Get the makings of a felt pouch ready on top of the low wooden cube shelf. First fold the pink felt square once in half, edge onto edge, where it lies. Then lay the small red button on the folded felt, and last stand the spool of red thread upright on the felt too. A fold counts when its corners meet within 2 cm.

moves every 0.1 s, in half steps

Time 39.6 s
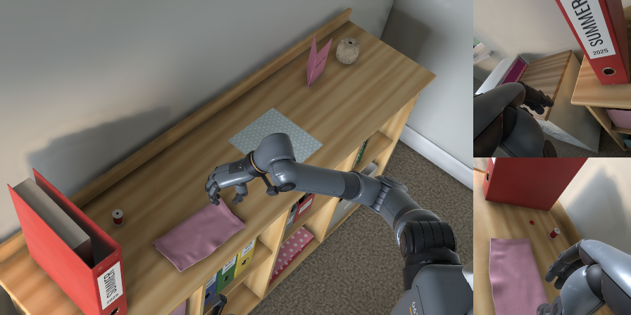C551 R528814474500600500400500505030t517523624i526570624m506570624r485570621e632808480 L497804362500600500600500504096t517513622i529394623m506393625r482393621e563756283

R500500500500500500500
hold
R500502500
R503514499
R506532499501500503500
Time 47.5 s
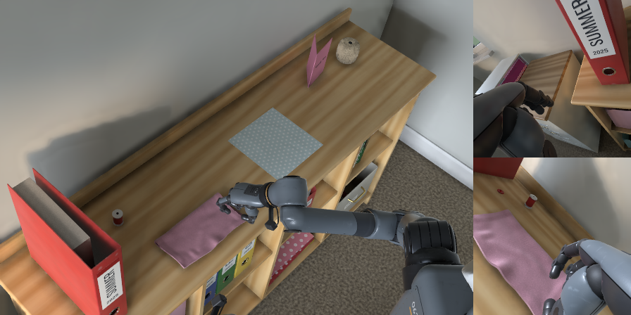C551 R537834476490599506412488546013t517526607i526568609m506543575r487540567e648822465 L497804362500600500600500504096t517513622i529394623m506393625r482393621e563756283

R506506499502514501500t500504500i500495500
R504506500500514500500t500496500i500498500m500500499
R504504500500512500500t500503498i499492497m500500497r500500498
R507506500502512501500t500501500i500499500m500501500r500499500
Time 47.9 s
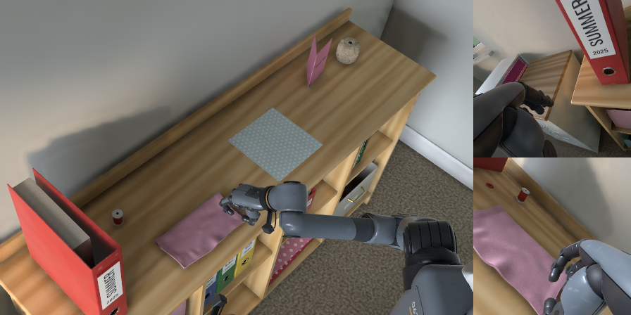C551 R538835476490599507417487555009t517527607i525562607m506544573r487540566e647824463 L497804362500600500600500504096t517513622i529394623m506393625r482393621e563756283

R506506499501514503500t500503501m500500501r500500501
R506506499501514503500t500502500i500498500m500500501r500501500
R504506500502514501500t500501500i500501501r500501500
R506506499500512500500
